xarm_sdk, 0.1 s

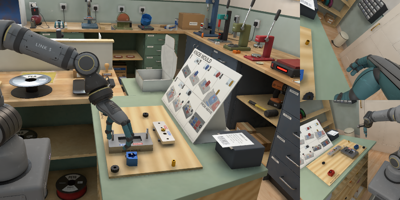R 392 -145 1001, -1 0 -100, 61 -79 -1, 54, tips 13 5 105, 20 71 106, 5 72 105. Base. Camera 305 -785 1398, 24 89 -39, 97 -23 5
arm.set_servo_cartesian([392.3, -145.2, 1001.3, -179.5, 0.5, 37.7])
arm.set_gripper_position(565)
arm.move_thumb(12.8, 5.5, 104.7)
arm.move_index(19.8, 71.2, 105.6)
arm.move_middle(5.2, 72.0, 105.3)
base.move(0.0, 0.0, 0.0)

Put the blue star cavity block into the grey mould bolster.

arm.set_servo_cartesian([423.4, -98.8, 959.2, -179.7, -0.1, 11.9])
arm.set_gripper_position(441)
arm.move_thumb(12.8, 11.0, 104.8)
arm.move_index(19.8, 67.8, 105.1)
arm.move_middle(5.2, 67.5, 104.8)
base.move(0.1, 0.0, 0.0)
